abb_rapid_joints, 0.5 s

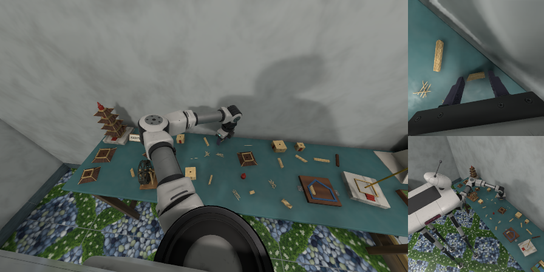R joints -41 90 103 96 101 80 70, 787 -26 14, 11 14 -98, 80 -61 0, 54. Torso joints 621. Base. Camera 248 10 632, 67 9 -74, 13 -99 0
MoveAbsJ [-40.9,90.5,103.3,96.1,100.8,80.1,70.1], vmax, fine, tool0;
g_MoveTo 53.7;
Set_torso [621.4];
Set_base [0.0,0.0,0.0];

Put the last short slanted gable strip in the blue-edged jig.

MoveAbsJ [-41.0,90.6,103.1,96.2,100.6,80.2,70.1], vmax, fine, tool0;
g_MoveTo 39.7;
